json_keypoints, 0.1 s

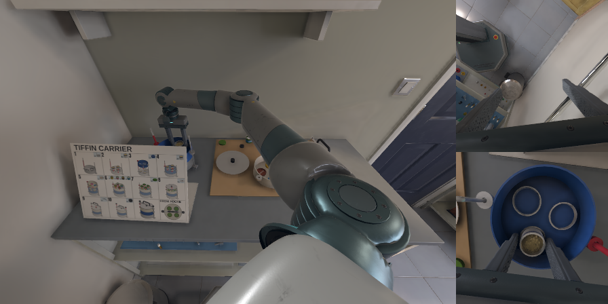R 748 -321 951, 0 0 -100, 76 65 0, 58. L 199 555 1193, 0 0 -100, 0 100 0, 128. Base. Head -45 41. Camera 114 -58 1462, 53 -53 -66, -70 -71 0
{"right": {"points": [748.5, -320.6, 1070.7, 718.7, -346.1, 950.7, 778.1, -294.9, 950.7]}, "left": {"points": [198.7, 554.8, 1313.1, 198.4, 628.6, 1193.0, 198.6, 480.6, 1193.2]}, "base": [0.0, 0.0, 0.000], "head": [-0.778, 0.722]}

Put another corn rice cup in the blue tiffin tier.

{"right": {"points": [748.0, -321.5, 1098.8, 718.4, -346.9, 978.7, 777.8, -295.7, 978.9]}, "left": {"points": [198.5, 554.7, 1313.2, 198.3, 628.6, 1193.1, 198.5, 480.6, 1193.2]}, "base": [-0.1, -0.2, 0.000]}
